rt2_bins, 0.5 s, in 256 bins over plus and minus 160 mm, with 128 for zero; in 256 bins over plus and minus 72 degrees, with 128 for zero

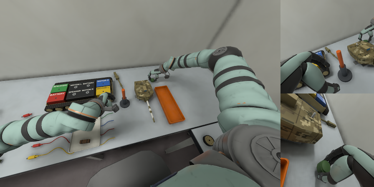R 613 -354 808, 0 0 -100, 72 70 0, 24, tips 12 21 105, 18 59 106, 4 57 105. L 420 -27 926, 7 -45 -89, -100 -2 -7, 46, tips 12 -10 104, 18 -69 105, 3 -69 105. Base. Head -22 43. Camera 157 -32 1322, 55 -27 -79, -37 -93 6

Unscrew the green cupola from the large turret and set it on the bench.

0 127 128 116 128 128 128 224 128 128 128 128 128 128 128 128 128 128 128 128 128 128 128 109 128 128 128 128 128 128 128 128 128 128 128 128 128 128
